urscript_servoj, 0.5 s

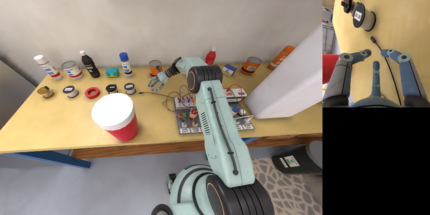R joints -3 61 55 53 74 64, 643 225 61, -9 77 -63, 6 -63 -77, 28, tips 0 -22 147, 18 11 146, -19 11 147. Torso joints 317. Base. Head -5 55. Camera 41 204 639, 57 -5 -82, -9 -100 0
servoj([-0.0470, 1.0730, 0.9546, 0.9278, 1.2885, 1.1197])
rq_move(205)
set_thumb([0.000, -0.022, 0.147])
set_index([0.018, 0.011, 0.146])
set_middle([-0.019, 0.011, 0.147])
set_torso([0.317])
set_base([0.000, 0.000, 0.0000])
set_head([-0.0856, 0.9584])

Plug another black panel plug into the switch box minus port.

servoj([-0.0753, 1.0952, 0.9349, 0.9595, 1.2755, 1.1106])
set_index([0.019, 0.011, 0.146])
set_middle([-0.019, 0.011, 0.146])
set_base([0.000, 0.000, 0.0001])
